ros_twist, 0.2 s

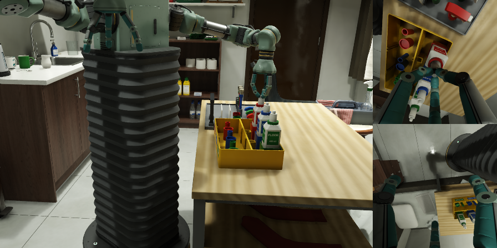R 338 -344 438, 0 0 -100, 0 100 0, 142, tips 0 -82 147, 71 41 147, -71 41 147. L 474 320 206, 1 -7 -100, -3 100 -8, 9, tips 0 10 147, 11 -7 147, -12 -7 148. Base. Camera 1130 -933 525, -62 72 -31, 75 66 1

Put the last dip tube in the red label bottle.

right_twist: {linear: {x: 0.000, y: 0.000, z: 0.000}, angular: {x: 0.00, y: 0.00, z: 0.00}}
right_gripper: {position: 0.142}
right_thumb: {thumb_x: 0.000, thumb_y: 0.000, thumb_z: 0.000}
right_index: {index_x: 0.000, index_y: 0.000, index_z: 0.000}
right_middle: {middle_x: 0.000, middle_y: 0.000, middle_z: 0.000}
left_twist: {linear: {x: 0.001, y: 0.000, z: 0.002}, angular: {x: 0.00, y: 0.00, z: 0.00}}
left_gripper: {position: 0.000}
left_thumb: {thumb_x: 0.000, thumb_y: 0.013, thumb_z: 0.002}
left_index: {index_x: 0.006, index_y: -0.002, index_z: 0.002}
left_middle: {middle_x: -0.009, middle_y: -0.007, middle_z: 0.005}
cmd_vel: {linear: {x: 0.000, y: 0.000}, angular: {z: 0.00}}
